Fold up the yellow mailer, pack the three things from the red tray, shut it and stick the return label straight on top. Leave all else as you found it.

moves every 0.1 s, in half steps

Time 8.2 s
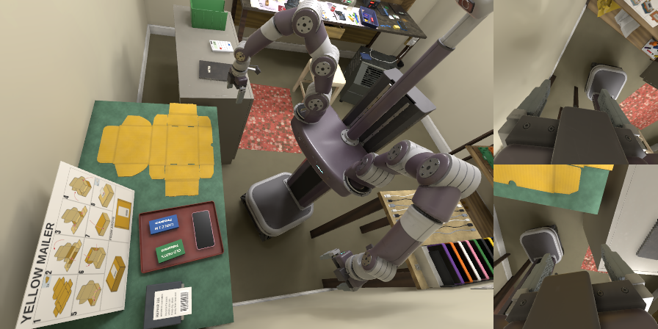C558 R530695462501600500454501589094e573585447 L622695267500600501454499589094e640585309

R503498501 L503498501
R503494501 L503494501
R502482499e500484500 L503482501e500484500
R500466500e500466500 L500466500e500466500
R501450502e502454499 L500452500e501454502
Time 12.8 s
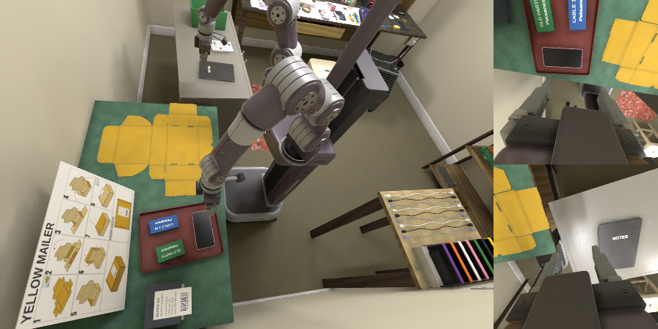C558 R486687497495600500489500599050e525570481 L509685323501600500488500599091e542567339

R434554429498500510500 L461548593
R433556430498498510489 L458548592
R433556431498498510500 L456550591
R433556430498500510489 L457550592501500502497
R434554429498500510500 L458548592
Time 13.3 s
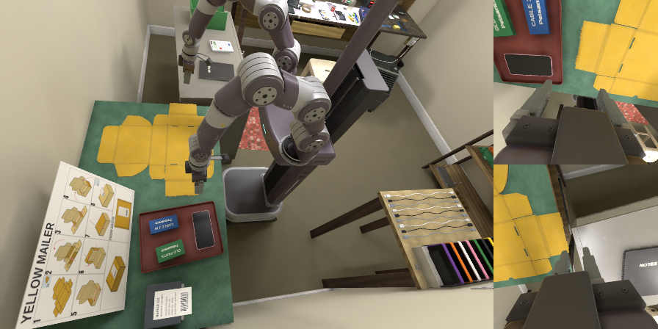C558 R469702479489599499488500599028e511583473 L498698346501600499488501599088e528576351

R434552429498500510489 L458548592
R435552431498500510500 L458548592
R433554430500500509491 L458548592
R434554429499498507500 L458548590
R435556431497498508494 L458550590503500503497
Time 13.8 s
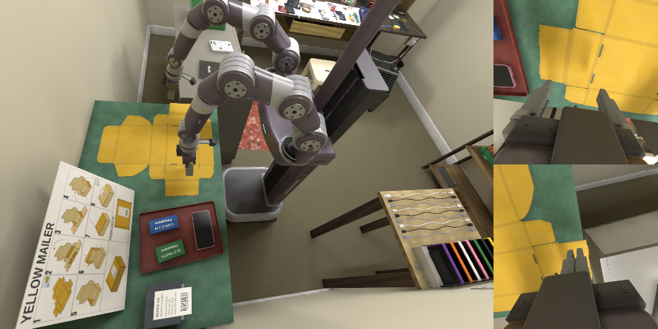C558 R451717461483599498487500599000e500599461 L486711370501600499488501599087e517589367

R447566443497500508500 L458548592
R460570457499500507500 L459550589
R479546474 L467560577
R493518490 L474568558501500502500
R498504496 L486552533
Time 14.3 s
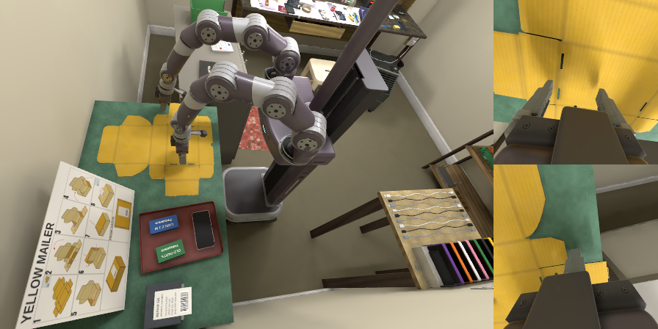C558 R444729454480598497488500599000e495614456 L477727388501600499488501599085e511607380

R502510499 L497528512
R502512499 L501512502
R502510499 L500510500
R501510497 L499510498
R502510499 L502510499
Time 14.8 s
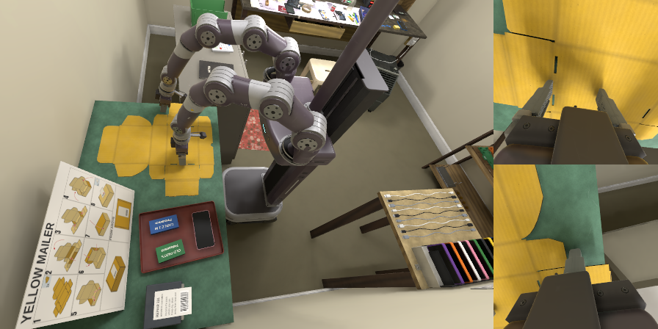C558 R444732453480598497487500599000e495617456 L477731389500600500488500599085e510612381

R502510499 L504510498
R502506499 L502510499
R502508499
hold
L500502500
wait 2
L500506500
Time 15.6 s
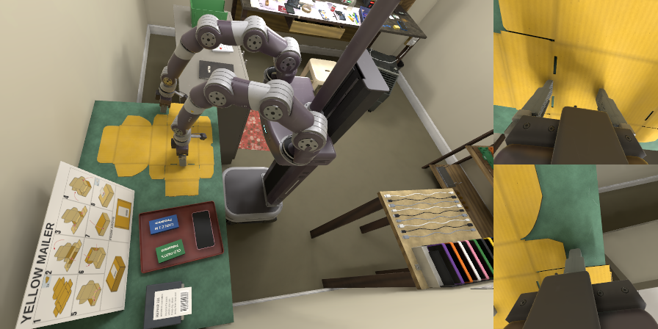C558 R444733453480598497487500599000e495619456 L477733389500600500488500599085e510614381

L500510500
hold
hold
R503504488
R503500479
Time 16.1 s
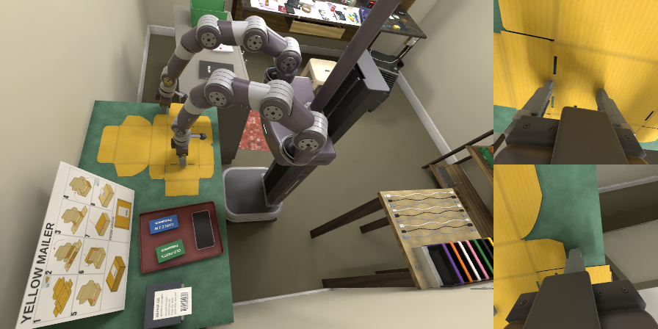C558 R444733453479598497487500599000e495619455 L477733389500600500488500599085e510614381

R503500477
R503498483
R501486488
R504472489
R505456482
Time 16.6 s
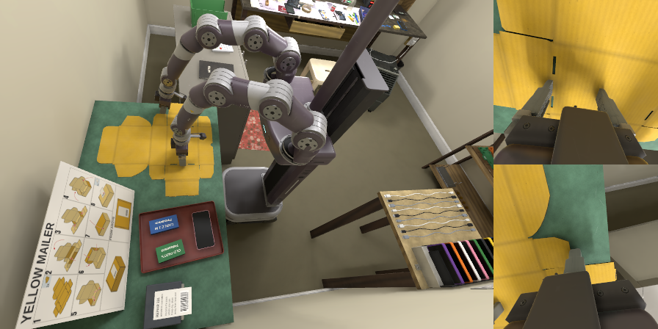C558 R444730450479598498487499599000e495616453 L477733389500600500488500599085e510614381

R507456481
R503496501
R501538526
R499542527
R499520512
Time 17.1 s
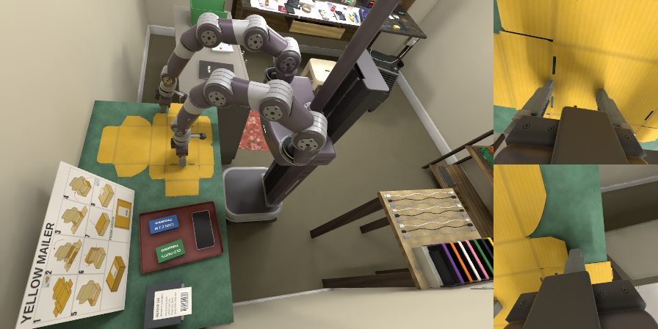C558 R444731452480598497487500599000e495617455 L477733389500600500488500599085e510614381

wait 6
R502498499
hold
hold
hold
R499500489
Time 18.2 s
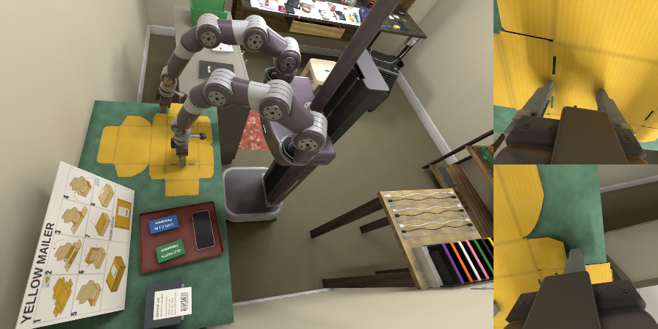C558 R444732453480598497487500599000e495618455 L477733389500600500488500599085e510614381

R499498478
R501480478
R502460481
R505452478500498500500
R506454471
